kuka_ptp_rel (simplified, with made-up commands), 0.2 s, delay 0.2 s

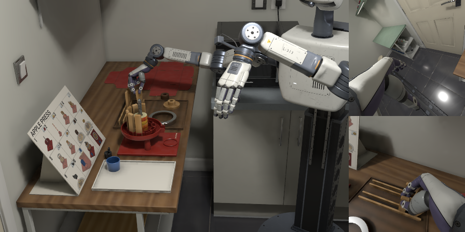R joints -41 51 79 58 80 -64 -6, 170 -852 107, 38 21 -90, 48 -87 0, 6, tips 15 31 124, 23 52 126, 8 53 125, -9 41 58, -21 40 53. L joints 102 1 -69 68 59 -98 61, 621 -72 417, 0 0 -100, -100 0 0, 96, tips 15 12 123, 21 -106 124, 4 -106 125, -13 -107 122, -28 -104 102. Torso joints 721. Base. Camera 1753 583 1059, -71 -54 -46, -59 81 -4

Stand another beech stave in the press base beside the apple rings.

R: PTP_REL {A1 -2.52, A2 -1.75, A3 1.65, A4 10.30, A5 -4.18, A6 -0.74, A7 11.98}
R: GRIP(0.0)
